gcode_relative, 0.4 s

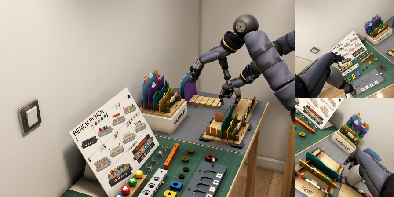R 455 18 133, 6 1 -100, 99 10 6, 23, tips 15 21 124, 15 75 126, 6 43 74, -10 40 66, -21 39 60. L 404 459 432, 0 0 -100, -100 0 0, 96, tips 15 12 123, 21 -106 124, 4 -106 125, -13 -107 122, -28 -104 102. Base. Camera 50 1599 929, 42 -80 -43, -89 -45 -4

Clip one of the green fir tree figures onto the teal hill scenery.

T1 G91 G1 X6.3 Y-46.0 Z-11.6 A-0.4 B2.0 C-2.6 S8.4
T1 M100 (thumb) 0.4 5.4 -0.5
T1 M100 (index) 0.6 -7.5 -0.9
T1 M100 (middle) 0.1 0.1 -1.3
T1 M100 (ring) 0.0 0.0 -1.0
T1 M100 (little) -0.6 0.5 -1.3
